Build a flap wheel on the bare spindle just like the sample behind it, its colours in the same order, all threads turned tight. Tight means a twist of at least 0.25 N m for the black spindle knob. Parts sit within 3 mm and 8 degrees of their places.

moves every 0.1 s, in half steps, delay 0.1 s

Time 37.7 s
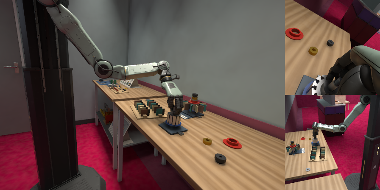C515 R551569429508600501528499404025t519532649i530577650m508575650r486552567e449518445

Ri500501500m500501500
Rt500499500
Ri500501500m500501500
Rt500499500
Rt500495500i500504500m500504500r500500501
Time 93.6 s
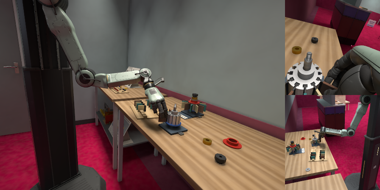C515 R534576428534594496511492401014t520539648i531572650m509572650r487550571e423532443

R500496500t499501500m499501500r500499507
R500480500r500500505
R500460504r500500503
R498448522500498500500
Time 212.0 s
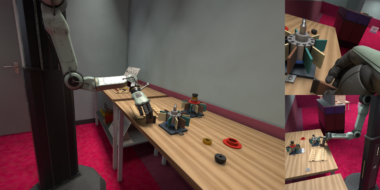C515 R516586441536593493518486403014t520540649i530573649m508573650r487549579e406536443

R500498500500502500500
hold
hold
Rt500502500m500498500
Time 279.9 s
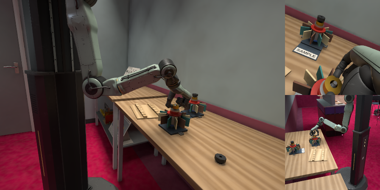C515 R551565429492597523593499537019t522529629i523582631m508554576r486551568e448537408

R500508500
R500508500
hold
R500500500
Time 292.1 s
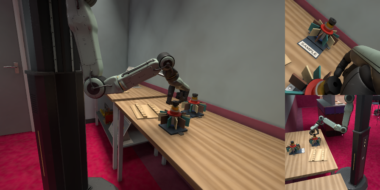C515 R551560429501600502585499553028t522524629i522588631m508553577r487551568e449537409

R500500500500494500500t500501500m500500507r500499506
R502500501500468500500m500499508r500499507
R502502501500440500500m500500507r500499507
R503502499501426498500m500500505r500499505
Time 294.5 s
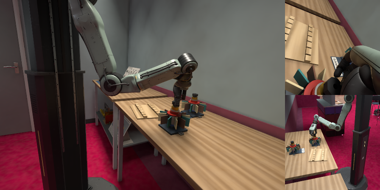C515 R550561432501600502522498597029t522522630i522588630m508553589r487548580e468532407

R480502490
R488502453t500504498
R503502460t499501499
R519500488t498499500
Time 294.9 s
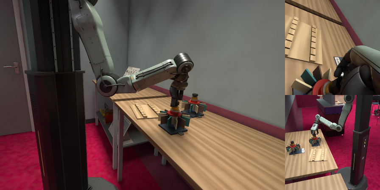C515 R548561427501600502522498597026t524526628i523590630m508553589r487548580e465533405

R527500498t498499501
R530500492
R530500485i499496500
R524500484i500495499
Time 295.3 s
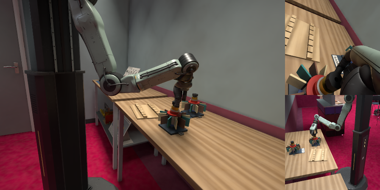C515 R553561426500600501522499598028t522525629i522591631m508553589r487548580e471531405

R519500516i500495499
R514500550i500495499
R499498541i500499500
R482498510i500501500
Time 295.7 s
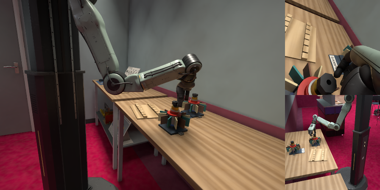C515 R556561432500600501523499597027t520523629i522586630m508553589r487548580e473531406

R470500503i500502500
R467502508t504501499
R469500521t505502498
R472502523t505503498
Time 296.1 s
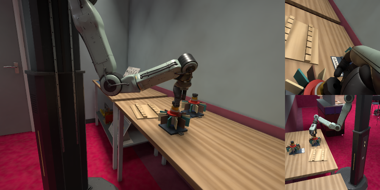C515 R550561432500600502522498597029t522522630i522588630m508553589r487548580e468532407

R480502490
R488500453
R503502460t499501500
R519500488t498499500
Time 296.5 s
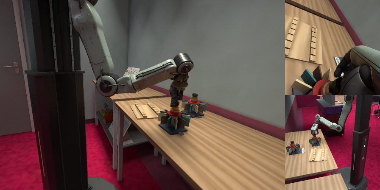C515 R547561428501600502522498597026t524526628i523589630m508553589r487548580e465533406

R527500498t498499501
R532500493
R530500485i499496500
R524500484
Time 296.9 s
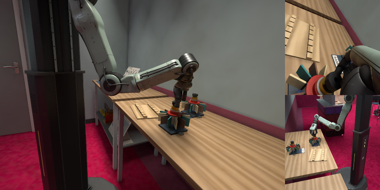C515 R553561427500600501522499598028t522525629i522591631m508553589r487548580e471531405

R519500516i500495500
R512500549i500496499
R497500540i500499499
R482500510i500501500
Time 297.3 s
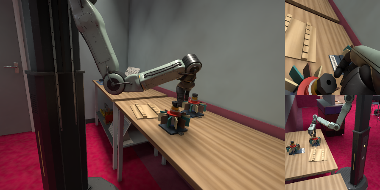C515 R556561432500600501523499597027t520523629i522586630m508553589r487548580e473531406

R472500504i500502500
R467502508t504502499
R470502519t505502499
R475502522t505503498
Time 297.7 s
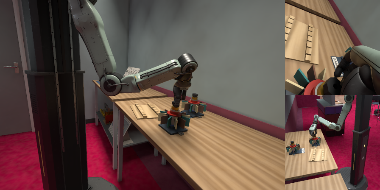C515 R550561432501600502523498597029t522522630i522588630m508553589r487548580e468533407

R479502492
R487502455
R503502460t499501499
R519500488t498499500
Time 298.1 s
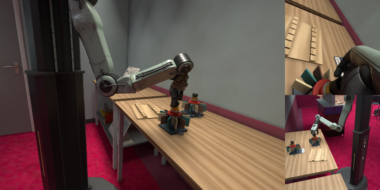C515 R548561427501600502522498597026t524526628i522590630m508553589r487548580e465533406

R527500498t498499501
R532500493
R528500484i499496500
R524500484i500495499
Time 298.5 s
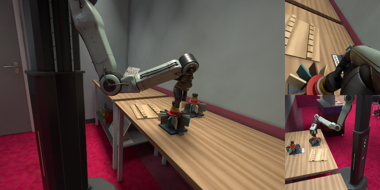C515 R553562426500600501522499598028t522525629i522591631m508553589r487548580e471531405

R519500516i500495499
R512500549i500495499
R499498541i500499500
R484500511i500502500
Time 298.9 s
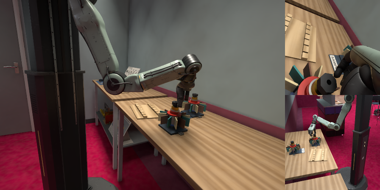C515 R556561432500600501523499597027t520523629i522586630m508553589r487548580e473531406

R472502504
R467502508t504502499
R467500520t505502499
R475502527
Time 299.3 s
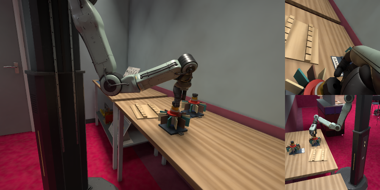C515 R550561432500600502523498597029t522522630i522588630m508553589r487548580e467533407

R492502509t503504498
R507502485t500504498
R517502475
R520498479t497502499
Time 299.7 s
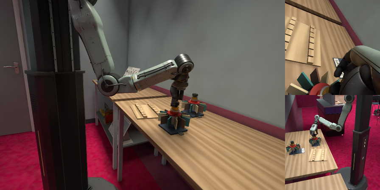C515 R550562431501600502523498597026t526525628i522588630m508553589r487548580e467533406

R513498489t496502499
Rt497501500
Rt498500500
hold
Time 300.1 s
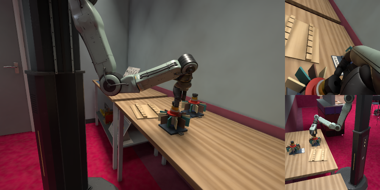C515 R552561430500600502522498597025t522526628i522588630m508553589r487548580e469532406

R497500498t499499500
R485500493t499499501
R474500489t500499501
R476500486
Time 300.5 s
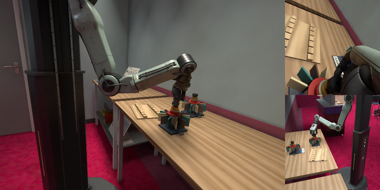C515 R549562428501600502523498597026t521525628i522589630m508553589r487548580e466533406

R485500486t501499500i500499500
R504500493i500498500
R521500501i500497500
R531502500i500496500
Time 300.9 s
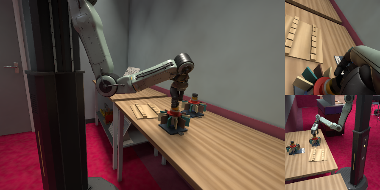C515 R548561427500600501522498597028t522524628i522591631m508553589r487548580e466533406

R533502492
R528500484i500495499
R524500484i500494499
R520500517
